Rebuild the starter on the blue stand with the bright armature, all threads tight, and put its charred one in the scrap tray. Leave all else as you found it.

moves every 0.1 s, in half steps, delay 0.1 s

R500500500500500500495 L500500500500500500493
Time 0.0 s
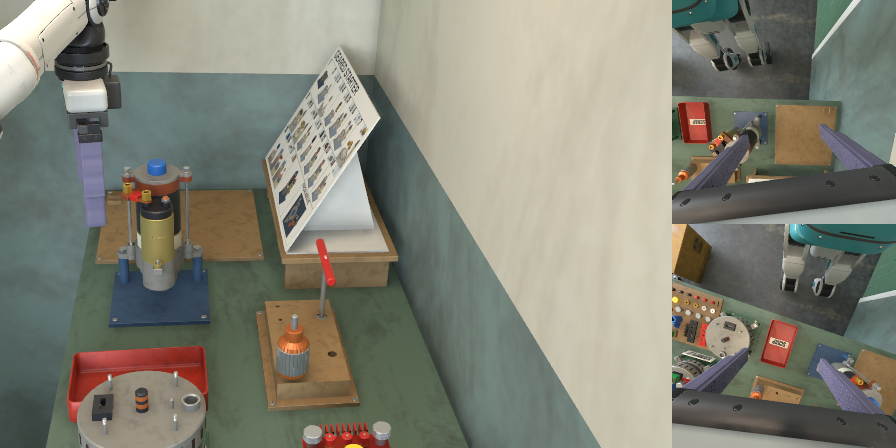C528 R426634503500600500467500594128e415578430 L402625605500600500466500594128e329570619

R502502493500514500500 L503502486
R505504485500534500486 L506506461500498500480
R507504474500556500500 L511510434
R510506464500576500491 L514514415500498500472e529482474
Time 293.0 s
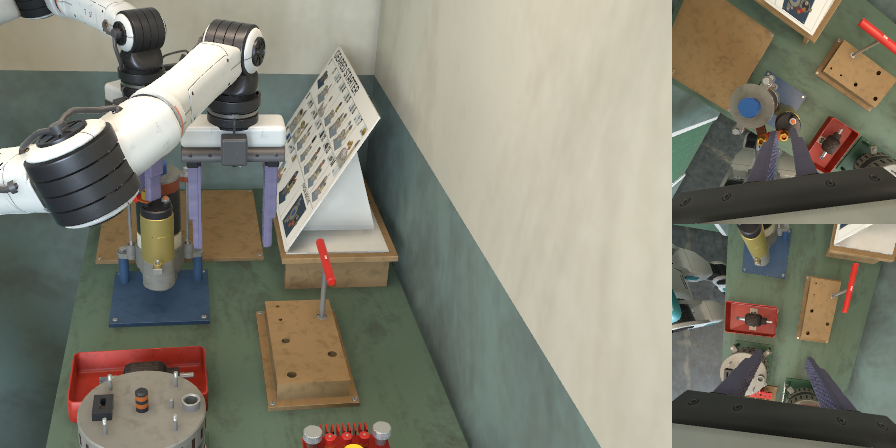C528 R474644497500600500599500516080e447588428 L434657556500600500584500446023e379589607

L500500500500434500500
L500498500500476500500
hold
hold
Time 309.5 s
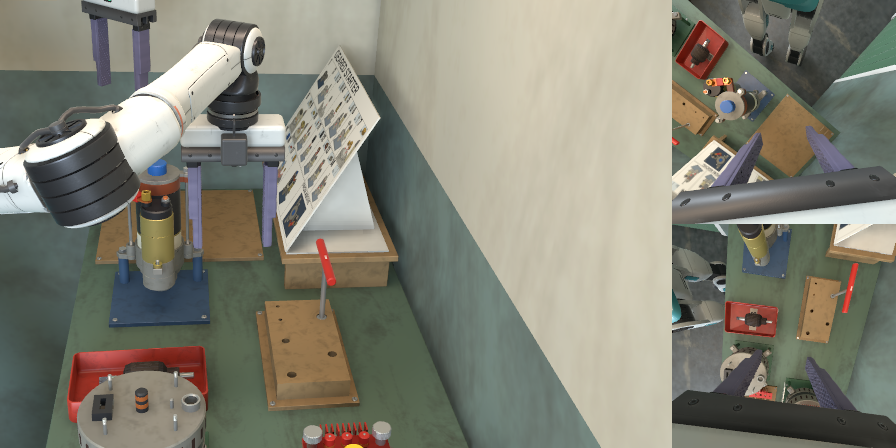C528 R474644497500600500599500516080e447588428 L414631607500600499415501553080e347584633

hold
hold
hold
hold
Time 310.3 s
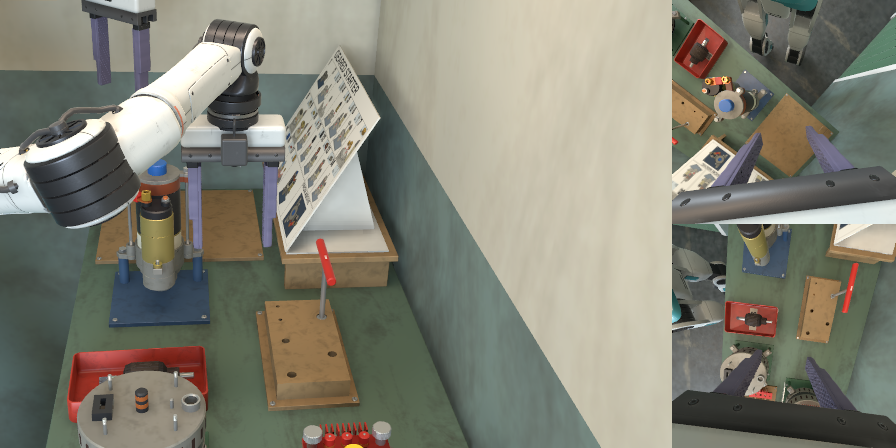C528 R474644497500600500599500516080e447588428 L414631607500600500415500553080e346584633

hold
hold
hold
hold
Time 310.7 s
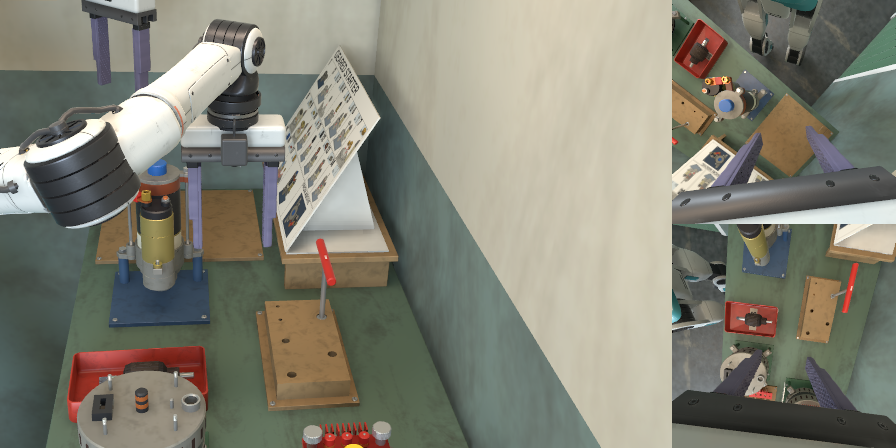C528 R474644497500600500599500516080e447588428 L414631607500600500415500553080e346584633

done
